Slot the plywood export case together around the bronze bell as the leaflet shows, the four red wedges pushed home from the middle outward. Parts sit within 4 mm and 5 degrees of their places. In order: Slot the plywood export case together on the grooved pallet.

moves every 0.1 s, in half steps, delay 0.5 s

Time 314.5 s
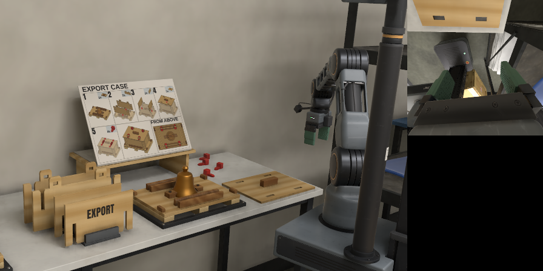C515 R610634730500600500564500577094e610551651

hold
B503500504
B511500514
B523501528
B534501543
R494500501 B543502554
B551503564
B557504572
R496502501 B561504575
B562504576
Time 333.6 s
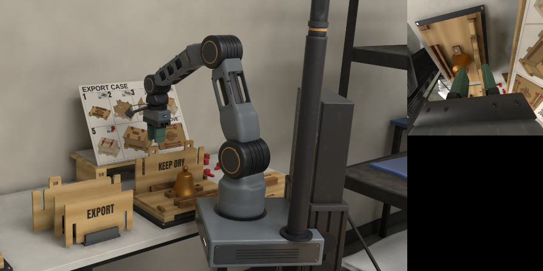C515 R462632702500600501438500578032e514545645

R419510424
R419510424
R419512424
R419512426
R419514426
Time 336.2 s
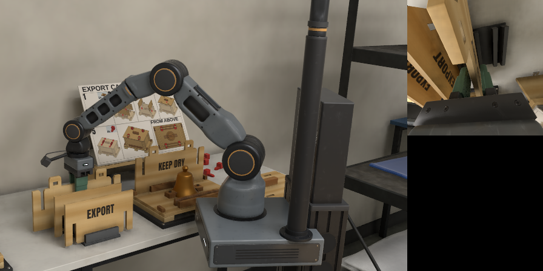C515 R408661651500600500438500578023e477564635

hold
hold
hold
R498484500
R500468500
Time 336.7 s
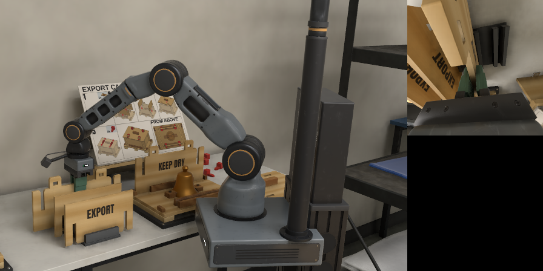C515 R408662651500600500438500578009e477565635

R502448502
R511436504
R531422515
R557418524
R575420531
R583424531
R589432532
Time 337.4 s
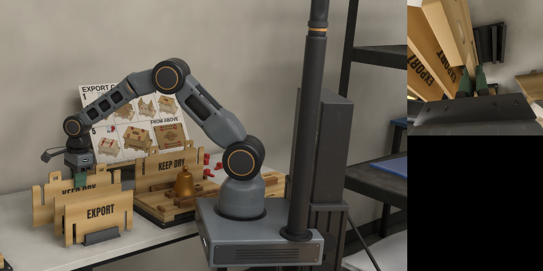C515 R408656651500600500438500578009e479562635

R594438535
R600448536
R602456536
R606466535
R609476537
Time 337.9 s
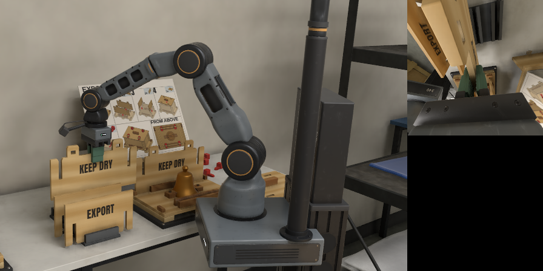C515 R422636657500600500437500578009e496550634

R611486536
R613494536
R613502536
R613508536
R610514534
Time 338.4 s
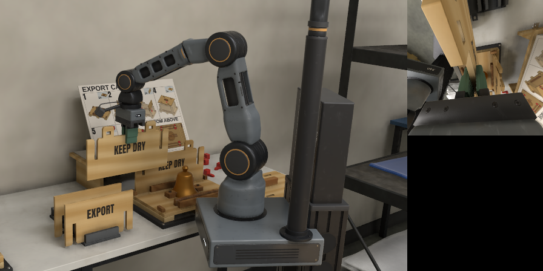C515 R448623666499600500437500578009e519541630

R608520533
R602538532
R589560528
R563580521
R539586513
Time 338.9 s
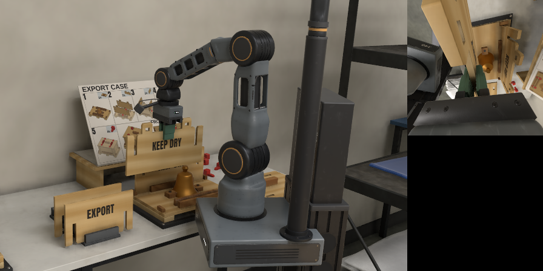C515 R477622675499600500437500578009e535539621

R519572505
R508548500
R502524500
hold
hold
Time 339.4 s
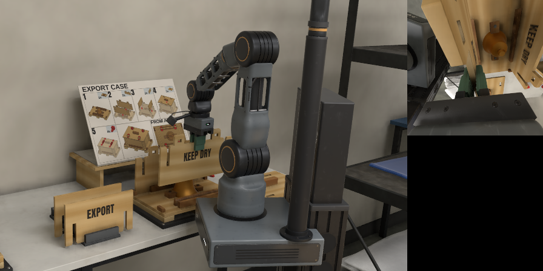C515 R501634682499600500438500578009e535539619

hold
R500502500
R500508502
R502514500
R502516500
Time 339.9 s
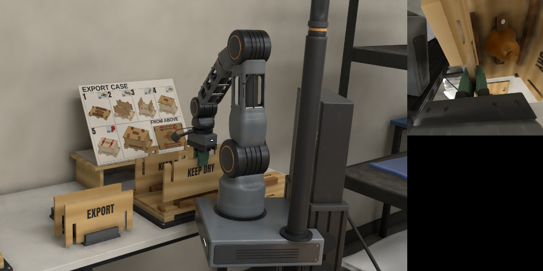C515 R504645683500600500438500578009e532539626

R500518500
R498518500
R500520500
R500518500
R500510500
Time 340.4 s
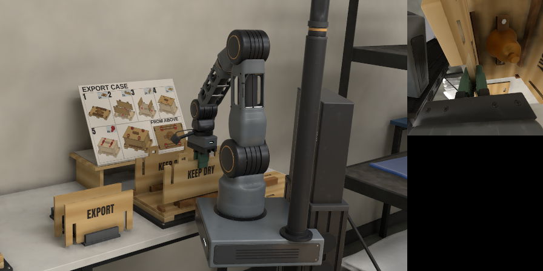C515 R504648683500600500438500578009e531539627

hold
hold
hold
hold
hold
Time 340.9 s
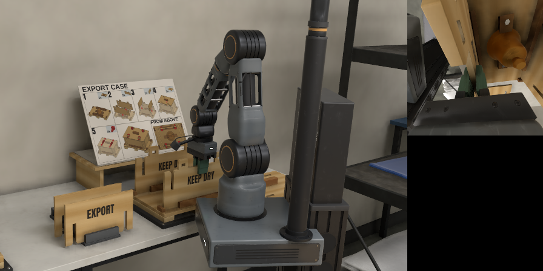C515 R504653683500600500438500578009e529540631

hold
R500500500500500500521
hold
hold
hold
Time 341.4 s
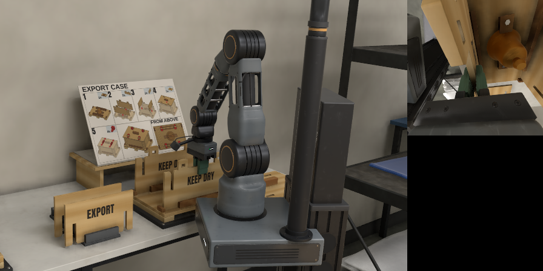C515 R504653683500600500438500578009e529540632

hold
hold
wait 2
R500486500
R500468500
R500442500
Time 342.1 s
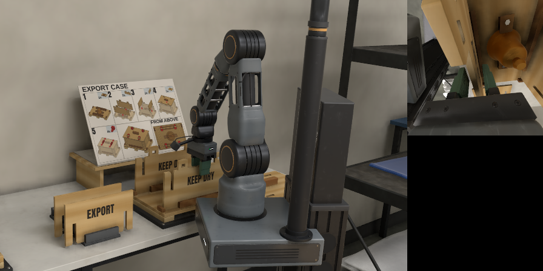C515 R504653683500600500438500578030e529540632

R496420499
R482408489
R463410478500500500510
R437438465
R415472457
R403504451
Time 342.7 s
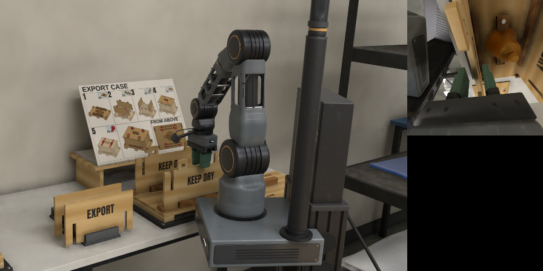C515 R504644683500600500438500578030e532539626

R403522449
R405530449
R405534449
R403534449
R403534447
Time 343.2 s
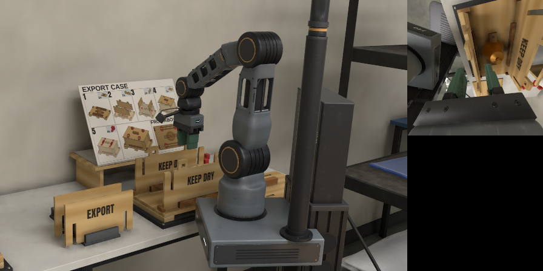C515 R489628675500600501438499578040e538539616

R405534447
R405534449
R403534449
R403534449
R405534447
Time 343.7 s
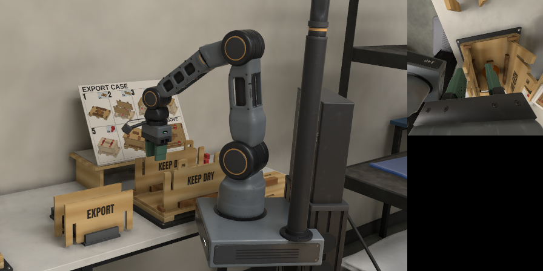C515 R464636662501600501438500578040e528539626

R405532449
R410532452
R419530456
R439522467
R461514477
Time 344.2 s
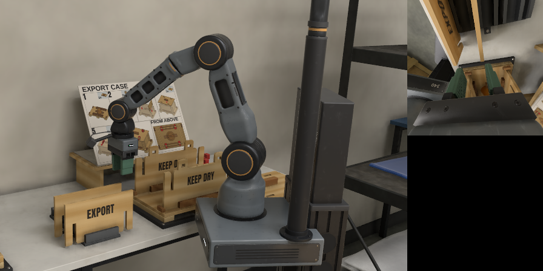C515 R440644649501600501438500578040e508544630

R482508489
hold
hold
hold
R500512498498500500494
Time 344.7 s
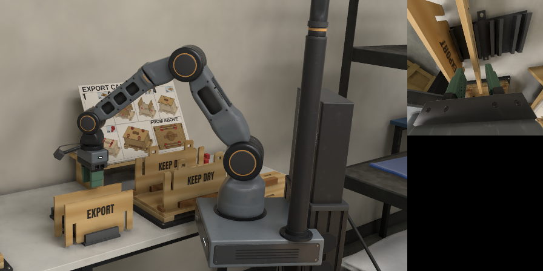C515 R420651639501600501438500578040e490552628

R500524498
R500534498
R500538498
R500536498500500500485
R500528500
R500514500
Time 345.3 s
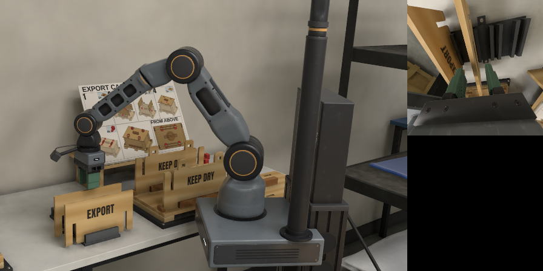C515 R419652638500600500438500578040e488554628

hold
hold
R500500500500500500477
hold
hold
